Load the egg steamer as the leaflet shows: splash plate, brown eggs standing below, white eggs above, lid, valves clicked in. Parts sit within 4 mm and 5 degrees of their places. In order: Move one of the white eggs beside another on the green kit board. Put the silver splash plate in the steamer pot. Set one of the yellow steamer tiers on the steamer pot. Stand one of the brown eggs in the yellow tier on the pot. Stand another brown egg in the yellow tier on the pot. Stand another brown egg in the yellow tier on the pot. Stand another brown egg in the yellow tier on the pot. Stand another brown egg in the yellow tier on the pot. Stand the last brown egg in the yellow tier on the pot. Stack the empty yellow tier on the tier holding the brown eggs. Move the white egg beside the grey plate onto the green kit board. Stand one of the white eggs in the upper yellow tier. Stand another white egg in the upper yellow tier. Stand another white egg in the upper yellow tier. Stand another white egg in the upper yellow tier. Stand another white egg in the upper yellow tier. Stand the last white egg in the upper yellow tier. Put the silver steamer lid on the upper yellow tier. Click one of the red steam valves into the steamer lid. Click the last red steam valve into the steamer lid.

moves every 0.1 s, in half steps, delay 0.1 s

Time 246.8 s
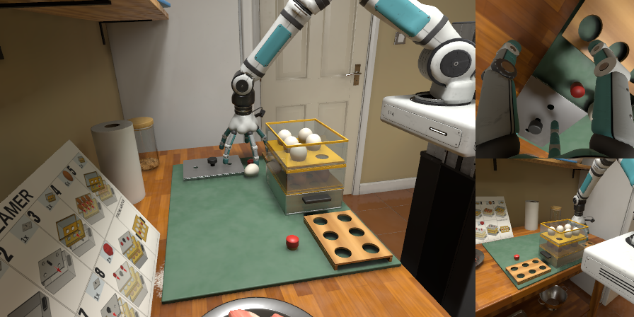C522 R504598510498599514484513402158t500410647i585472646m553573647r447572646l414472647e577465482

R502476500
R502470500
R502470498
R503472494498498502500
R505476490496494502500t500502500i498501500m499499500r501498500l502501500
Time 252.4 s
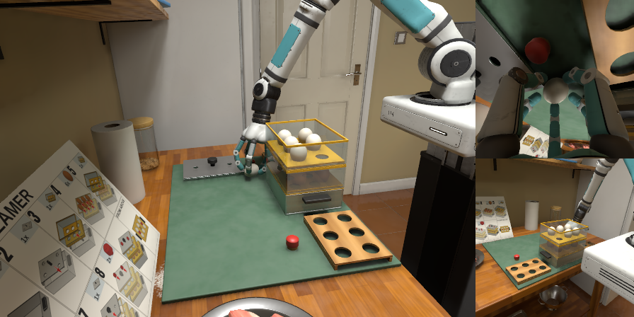C522 R510603483478595479532487406046t500470646i531490647m518525647r481526647l471491647e581460481

Rt500511500i501500500m493490500r499500500l511504500
Rt500503500i497501499m497496500r502498499l501501499
R502502500t500504497i490503496m496495496r506492496l507502496
Rt500507494i484505493m492489492r510486493l512504492
Rt500511494i482506492m491486491r511484492l516505492
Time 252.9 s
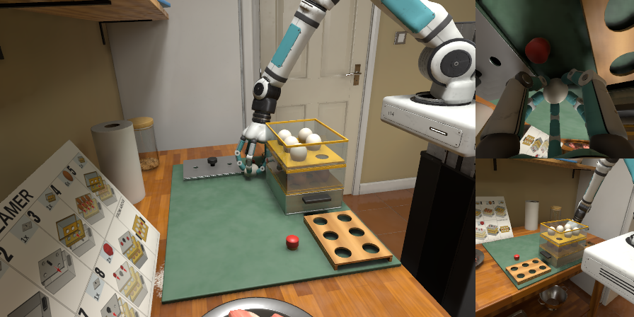C522 R510603483478595479532487406040t500474647i530490647m516522647r482525647l474492647e581460481

Rt500510495m491487492r511486492
Ri484505493
Rr510486493
Rm492488493l514506493
hold
R502496502
R502482502
R504464504500498500500
R511458515506490497500
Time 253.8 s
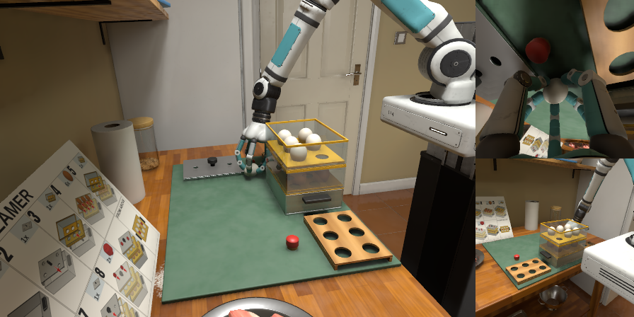C522 R510600483478595479533487406039t500474646i529490647m515521646r482524646l475491646e583458481

R518464526515484493500
R523474536519478492500
R527484540523474490500
R524486542525472490500
R527488540523472490500
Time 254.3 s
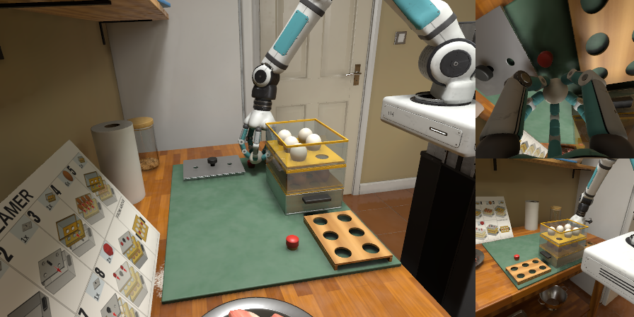C522 R516593494489599493552500415039t500474646i529490647m515521646r482524646l475491646e588454480

R526488542523472490500
R526488542525472488500
R527488540525472488500
R529488541525474490500
R529488541525474490500
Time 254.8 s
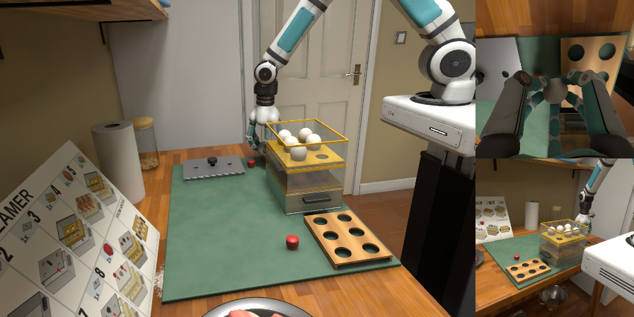C522 R523590505497599511571510431039t500474646i529490647m515521646r482524646l475491646e591452479

R527488540523472490500
R527488540523472490500
R525494538523476490500
R518510528517484493500
R511524517508492497500
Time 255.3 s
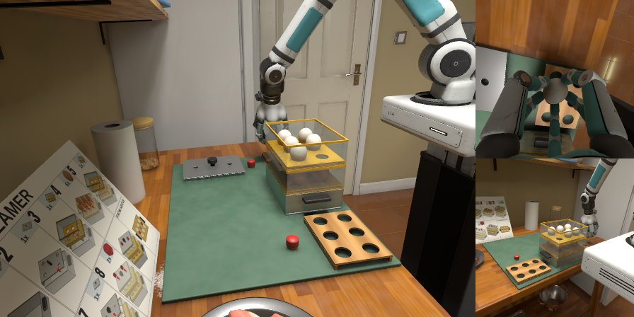C522 R530588516501595532587515453039t500474646i529490647m515521646r482524646l475491646e592451479

R505522510504496498500
R502512504
Ri484506493m492487492r510487493
hold
hold
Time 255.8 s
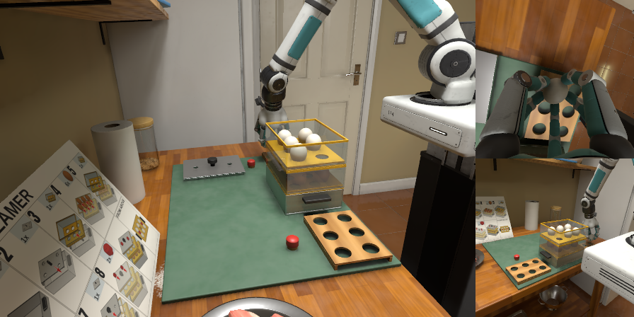C522 R530592518501594534588516455039t500474646i529490647m516521646r482524646l475492646e589452479

R502508502
R502518504
R500522504
R500520504
R502518502
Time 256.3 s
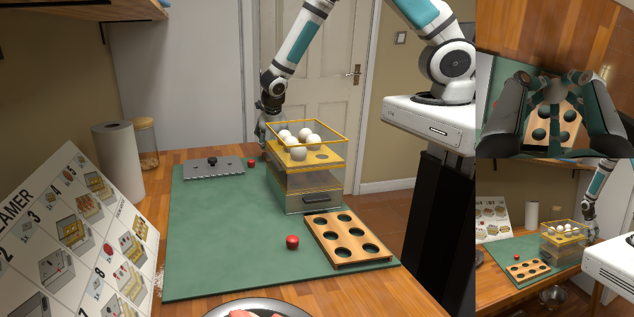C522 R530597519501594534588515455039t500474646i529490647m516521646r483524646l475492646e586455481

R502514502t500508497i488505495m494490495r508490495l511504495
R502508500t500503499i496502499m498497499r503497499l504502499
Rt500499500i500500501m500501500r499500500l499500500
Ri500500499r499501500
Rt500499500i500500499m500501500l499500500
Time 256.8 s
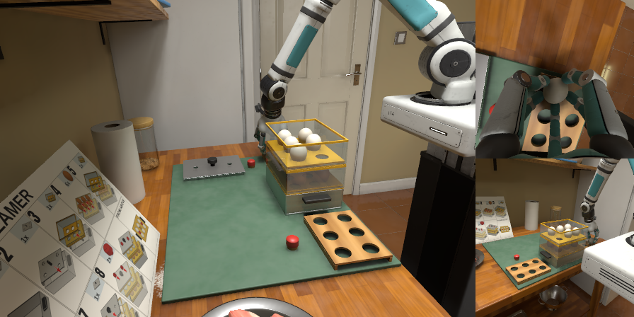C522 R530599519501594535588516455042t500472647i531490647m517523647r482526647l474491647e585456481

Rr499501500l499500500
Rt500497500i502499500m501502500r498502500l497499500
Rt500492500i505498500m504506500r496505500l492498500
Ri506498500r497504500l493498500
Ri504499500r498502500
Rt500499500i500501500
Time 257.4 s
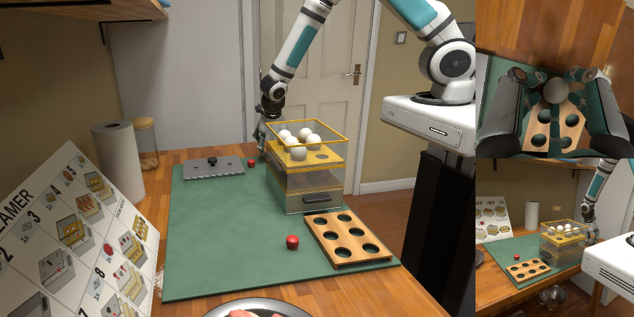C522 R530599519501594534588515456055t500464647i537488647m520528647r479529646l467489647e585456481

Ri497501500
hold
hold
R502480496
R503464492
R503458492
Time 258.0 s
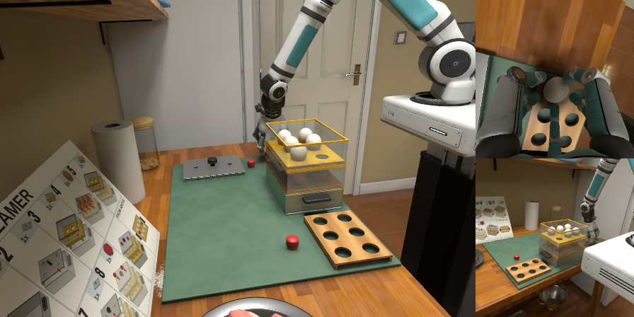C522 R530597518501594534588516455056t500464647i534489647m521529647r479529646l466489647e587454480

R501462494
R500478498
R502492500
hold
hold
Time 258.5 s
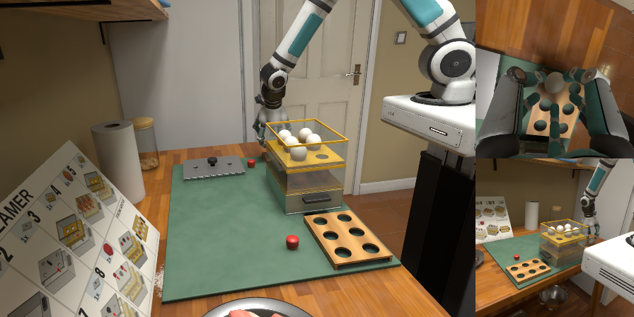C522 R530590517501594534588515456056t500464647i534489647m521529647r479529646l466489647e591452479

Rt500499500l499500500
Rt500492502i511497503m505506502r496506502l489497503
Rt500475505i531490505m515520505r486520505l463488503
Rt500461503i557482496m523531503r476533503l441481494
Rt500456498i558481486m527537498r476534499l436479482
Ri541487484m519527495r481526495l454485479
Rt500483495i521493488
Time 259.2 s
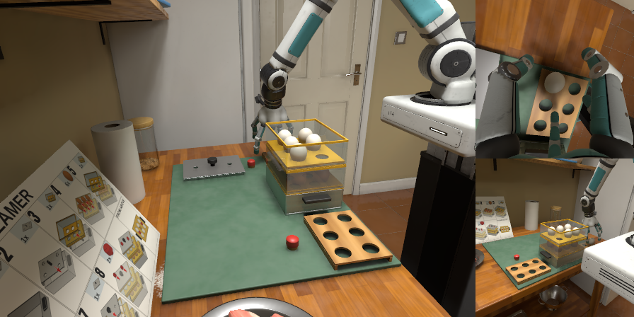C522 R530590517501594534588515455151t500415649i597469641m549567649r452566649l396466637e591452479

Ri513496491l491497492
Rt500498499i509497493
Ri508497494
R502498502498502500500t500509501m499498500r501498500
R502498504496506500500t500513500m497495500r504495500
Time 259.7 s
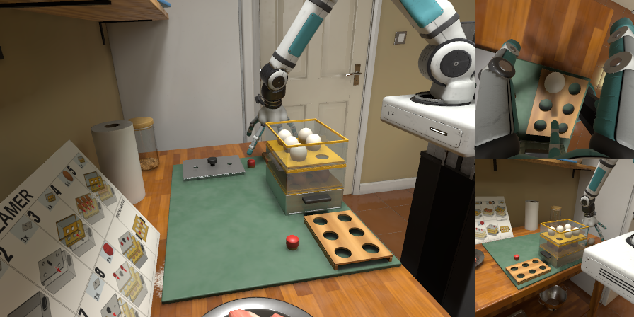C522 R530590517501594534588515455158t500410646i611464631m553573647r447572647l387463629e591452479

R502496504494510497500t500512500m495493500r505493500
R502496504490512497500t500509500m494492500r506492500
R500496504490512497500t500506500m494492500r506492500
R501496506490512497500t500505500m494492500r506491500
R501496506490514497500t500504500m494492500r506491500
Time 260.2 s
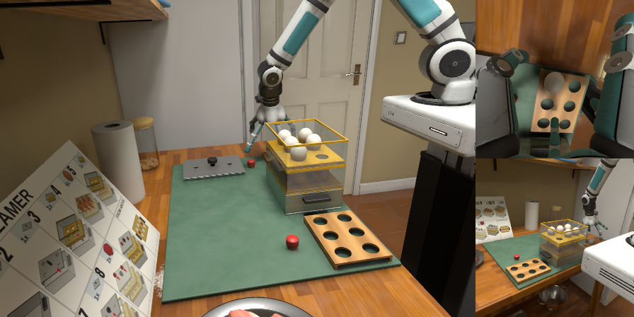C522 R530590518506596527583510446134t500427647i612463629m545561647r456561647l387463629e590453481

R501494506490514497500t500505500m494492500r506491500
R500494504490514497500t500506500m494492500r507491500
R499494506492514497500t500507500m494492500r507491500
R501496506492512497500t500507500m494491500r507491500
R502496504490512497500t500507500m494491500r507491500
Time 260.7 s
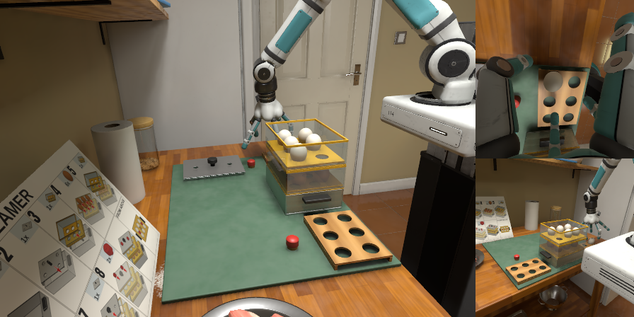C522 R530589520512598517576503434107t500435647i612463629m536549647r465548647l387463629e589454484

R502496504490514497500t500507500m493491500r507491500
R501494506490514499500t500508500m493491500r507491500
R501494506490512499500t500508500m493491500r507490500
R501496506490512497500t500509500m493490500r507490500
R502496504490514497500t500510500m493490500r507490500
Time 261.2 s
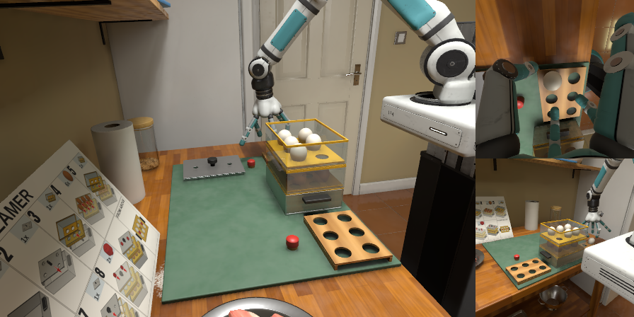C522 R530588521515599506567494426077t500447647i612463629m526536647r475534647l387463629e588456488

R500496504490514497500t500511500r503495500
R502494504490514497500t500511499m496495499r503496499
R501494506490514497500t500511499m497496499
R501496506490512497500t500501499m499498499
R501496506492512497500t500503499i499501501m497496499r503496499l502501502
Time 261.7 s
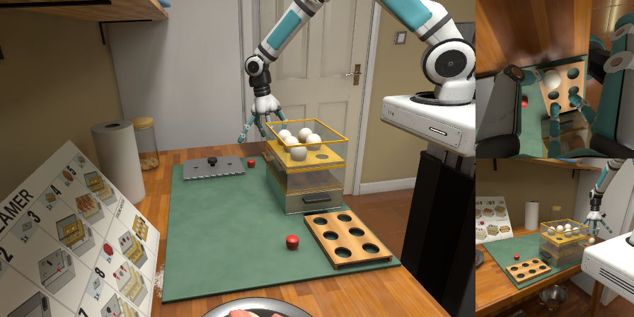C522 R530587522518598495556485418052t500463646i612463629m519527647r481526646l387463629e587459492

R502496504492514497500t500501500i501500500m499499500r500499500l500500501
R502494504490514497500t500503500
R502496504490512497500t500503501
R501496506490512497500t500503501
R501496506490514497500t500499500r501500500
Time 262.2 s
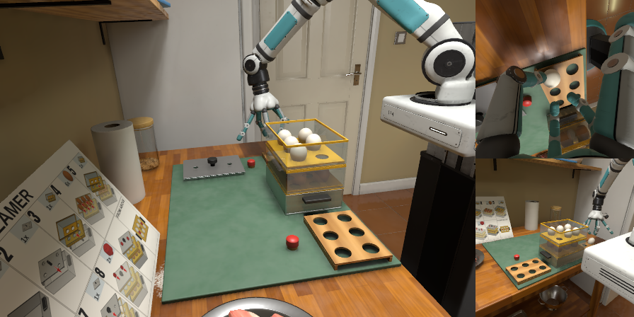C522 R529586523520597484545476414049t500465646i612464630m518525646r481525646l388464630e586461496

R502494504490514497500t500504499i499500500m498497499r503497499
R502496504490514497500t500502500i501500499m501500500r500501500l498499498
R502496504492514499500i502499498
R502494504492512499500
R504494504490512497500i503499497
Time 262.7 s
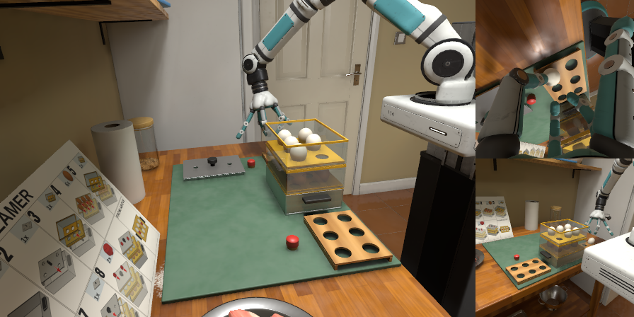C522 R529585524519594473533468411047t500468647i611464631m518525646r482525646l387463629e586463499

R502496504490514497500i501500499
R502496504490514497500
R502496504490514497500
R501496506490514497500i502499498
R502496504490512497500
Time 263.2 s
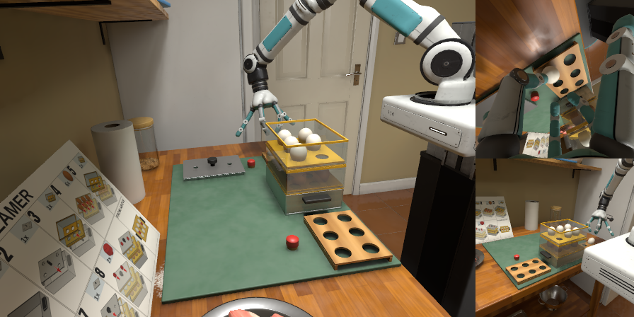C522 R529584525518591462520458411047t500468647i611464631m519525646r481526646l387463629e585467504

R502494504490512497500
R502494504492514497500i501500499
R504496504492514497500
R504496504490514497500
R504496504490514497500
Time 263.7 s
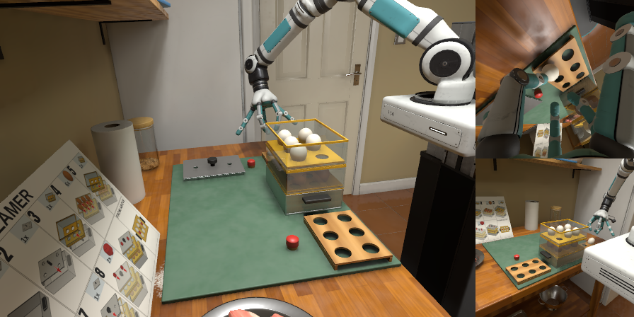C522 R529584526515586452507450413047t500468647i613463629m519525646r481526646l387463629e586469508

R502502502492512499500
R502514496492508499500
R505520492494506499500
R503514494
R502506496
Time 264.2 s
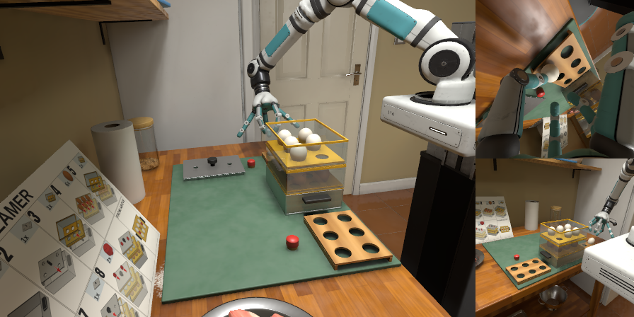C522 R529587526511583445499444417047t500468647i613463629m519525646r481526646l387463629e585472510

hold
hold
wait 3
R502498496
hold
hold
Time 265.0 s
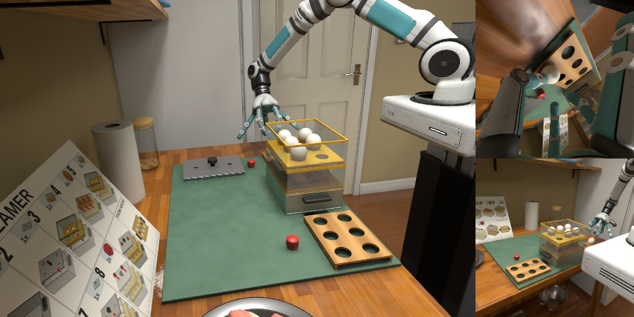C522 R529587526511583445499445417047t500468647i613463629m519525646r481526646l387463629e585472510

hold
R504510496500504502500
R507524493498506504500
R509534489498506504500
R507536487498504504500
R505532488498502504500
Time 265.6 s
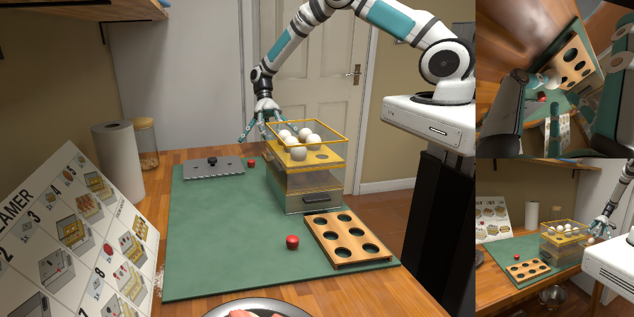C522 R530593524507582443497443418047t500468647i613463629m519525646r481526646l387463629e584474512

R503526490500502502500
R503512492
R502502496
hold
Rt500502500m499500500r500499500
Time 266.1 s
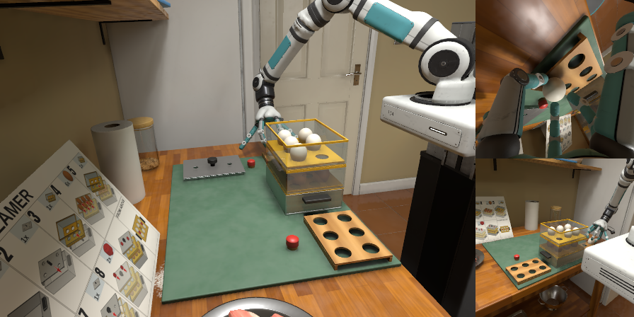C522 R530598522506582443497443418047t500468647i613463629m519525646r481526646l387463629e583476512

Rt500505500m497497500r502496500
Rt500508500m495494500r505494500
Rt500510500m494491500r506492500
Rt500499500m493491500r507491500
Rt500503498i499500500m499499499r500499499
Rt500508496i497501503m498497497r502497497l502501502
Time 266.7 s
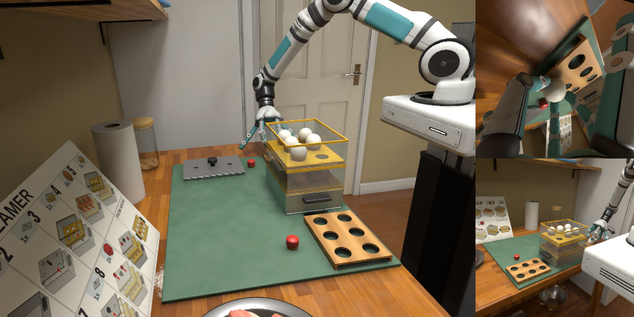C522 R530598522506582443497443418035t500472648i613463629m515520648r485520648l387463629e584476512

Rt500514494i494502505m496495495r504496495l505502505
Rt500513494i494502505m495493495r505493495l507502506
Ri494502505m495492496r505492496l507502506
Rt500511495i494502505l506502505
Ri494502505l506502505
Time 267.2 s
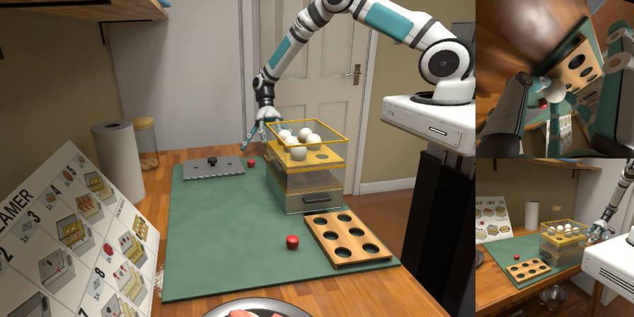C522 R530598522506582443497443418035t500475646i606466635m515521646r485521646l394465635e583476512

Ri494502504l506502504
R502494498i494502504
R502480500i493502504
R502464500i493502504l504502503
R507448489504506496500i494502503l506502503
